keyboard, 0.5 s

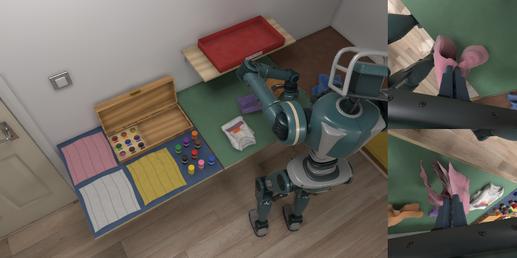R 630 1405 1021, -49 87 3, -34 -15 -93, 4. L 548 1410 1054, 14 96 -22, 35 16 92, 2. Base. Camera 1570, 2 84 54, 100 -2 0

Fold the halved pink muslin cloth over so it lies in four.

R> a6 s21 k4 q12 j1 z2 L> a10 s40 k4 q12 j1 z3
